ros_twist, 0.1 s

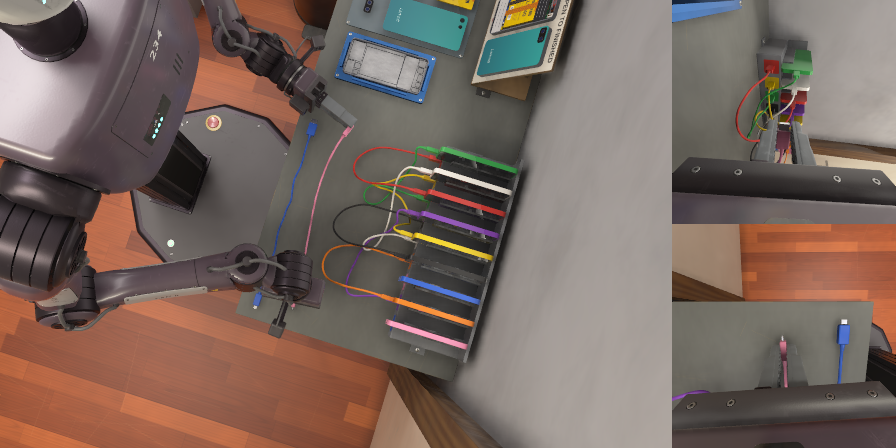R 348 -209 16, 3 -21 -98, -99 -10 0, 7. L 343 149 86, 94 -34 -9, 9 -4 100, 16. Base. Camera 428 -171 1334, -4 10 -99, 95 31 0

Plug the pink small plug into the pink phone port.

right_twist: {linear: {x: -0.014, y: 0.024, z: 0.128}, angular: {x: 0.00, y: 0.01, z: 0.35}}
right_gripper: {position: 0.000}
left_twist: {linear: {x: 0.058, y: -0.137, z: 0.040}, angular: {x: 0.23, y: 0.20, z: -0.67}}
left_gripper: {position: 0.000}
cmd_vel: {linear: {x: 0.000, y: 0.000}, angular: {z: 0.00}}
